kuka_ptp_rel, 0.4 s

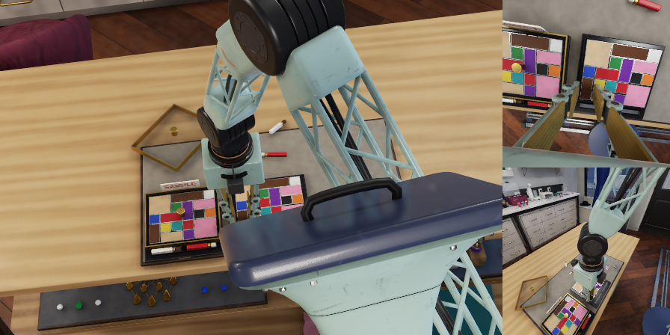R joints -30 45 112 0 23 -150, 654 358 855, 0 0 -100, 0 -100 0, 31. Torso joints 155. Base. Camera -291 300 2301, 60 1 -80, -9 -99 -8

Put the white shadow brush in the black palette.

PTP_REL {A1 2.23, A2 -0.17, A3 -4.23, A4 1.37, A5 5.84, A6 -1.33}
